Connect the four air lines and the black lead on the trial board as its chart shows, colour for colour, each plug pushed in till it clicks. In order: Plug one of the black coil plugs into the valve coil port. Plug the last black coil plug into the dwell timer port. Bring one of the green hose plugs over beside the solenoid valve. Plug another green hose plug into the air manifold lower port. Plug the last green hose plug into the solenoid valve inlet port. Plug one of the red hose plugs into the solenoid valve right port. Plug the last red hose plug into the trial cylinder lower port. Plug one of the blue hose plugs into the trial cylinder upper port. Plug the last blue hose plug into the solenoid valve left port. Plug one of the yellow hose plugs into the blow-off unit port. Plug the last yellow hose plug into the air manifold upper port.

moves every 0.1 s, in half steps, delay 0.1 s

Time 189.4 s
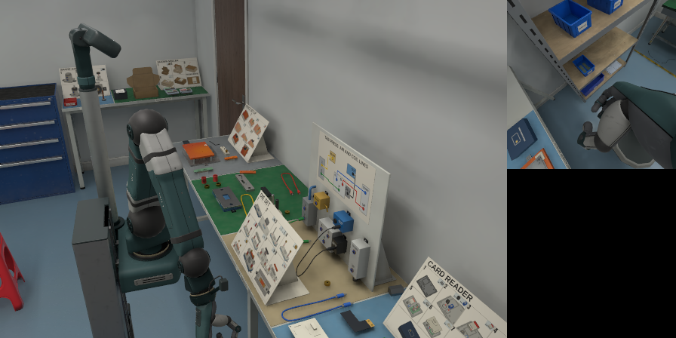C526 R496719445572569501446557438014t517527607i517567608m506544574e442599511

B569500500
B570500500
B570500500
B568500500
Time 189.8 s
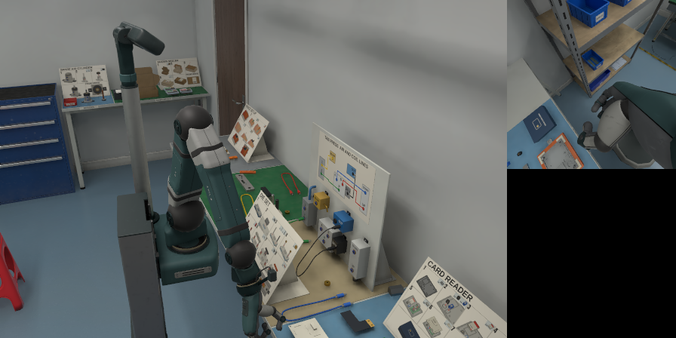C526 R525719453572570501446557438014t517527607i517567608m506544574e471599519

B565500500
B560500500
B554500500
B547500500
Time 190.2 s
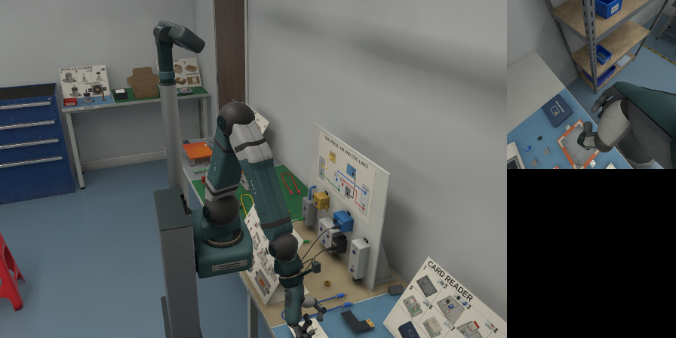C526 R551719461572570501446557438014t517527607i517567608m506544574e496599526

B540500500
B532500500
B523500500
B514500500
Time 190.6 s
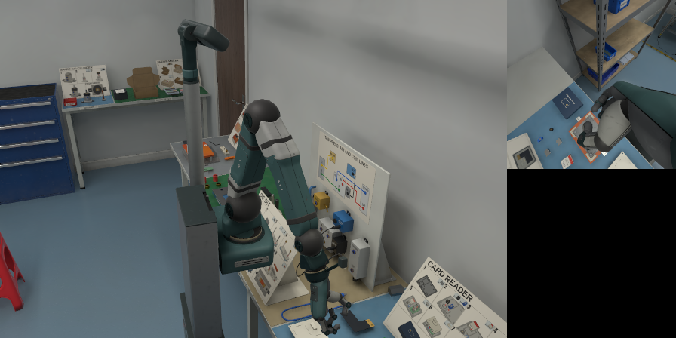C526 R565719465572570501446557438014t517527607i517567608m506544574e510599530

hold
hold
hold
hold
